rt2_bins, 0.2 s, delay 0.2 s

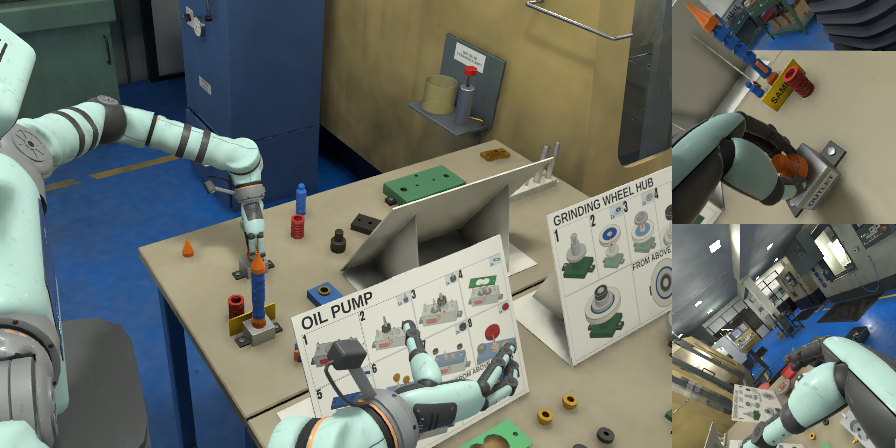R 455 -357 1327, 58 81 -7, 81 -59 -7, 81, tips 13 -10 103, 18 89 104, 3 90 105. L 446 343 909, 1 0 -100, -1 100 0, 20, tips 13 -23 104, 20 -56 105, 5 -56 105. Base. Camera 149 -716 1788, 34 74 -59, 92 -38 6

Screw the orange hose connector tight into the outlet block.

0 128 128 128 128 128 128 0 128 128 128 128 128 128 128 128 128 128 128 128 127 129 47 239 128 128 128 128 128 128 128 128 128 128 128 128
